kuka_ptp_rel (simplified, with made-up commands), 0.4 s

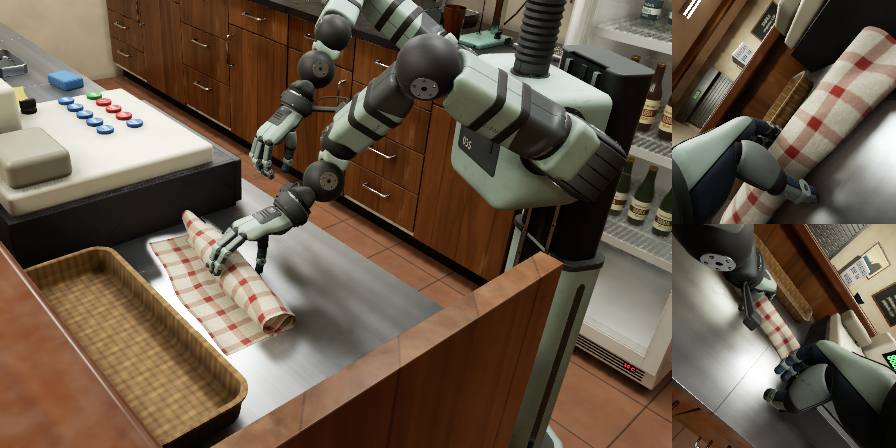R joints 133 37 57 121 47 5 -31, 484 -109 103, 0 1 -100, 91 41 0, 22, tips 13 22 104, 18 56 106, 3 57 105, -10 57 102. L joints 123 -8 37 99 59 27 30, 591 84 28, 35 12 -93, -90 -25 -37, 78, tips 13 4 105, 18 -86 105, 3 -87 106, -11 -87 103. Torso joints 709. Base. Camera 721 949 632, -28 -81 -51, -96 29 7

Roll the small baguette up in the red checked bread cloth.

R: PTP_REL {A1 0.04, A2 0.03, A3 0.01, A4 0.08, A5 0.03, A6 0.02, A7 0.04}
R: GRIP(22.0)
L: PTP_REL {A1 0.04, A2 0.00, A3 0.03, A4 0.08, A5 0.05, A6 0.02, A7 0.07}
L: GRIP(63.8)
L: SET_thumb({thumb_x 0.1, thumb_y -4.1, thumb_z -0.1})
L: SET_index({index_x 0.0, index_y 6.0, index_z 0.4})
L: SET_middle({middle_x 0.0, middle_y 3.0, middle_z -0.1})
L: SET_ring({ring_x 0.1, ring_y 4.4, ring_z 0.1})
